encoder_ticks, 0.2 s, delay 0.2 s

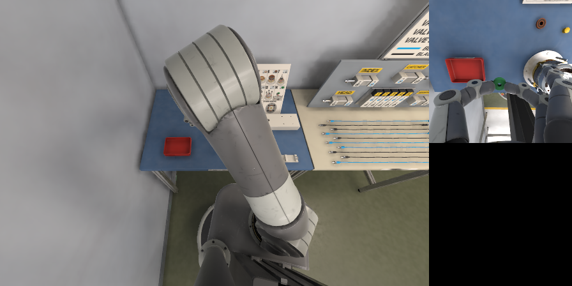R joints -68 32 -33 111 13 51 86, 447 331 183, 1 1 -100, 17 -99 -1, 17, tips 0 -23 158, 30 94 176, 0 17 160, -30 96 176. Torso joints 873. Base. Camera 3 171 873, 46 10 -88, 21 -98 0
1280,2416,1669,3309,2191,2624,3030,17,0,-23,158,30,94,176,0,17,160,-30,96,176,873,0,0,2048

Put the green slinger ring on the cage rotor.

1335,2323,1637,3442,2168,2572,2953,2,0,-18,156,30,94,176,0,10,156,-30,96,176,873,0,0,2048
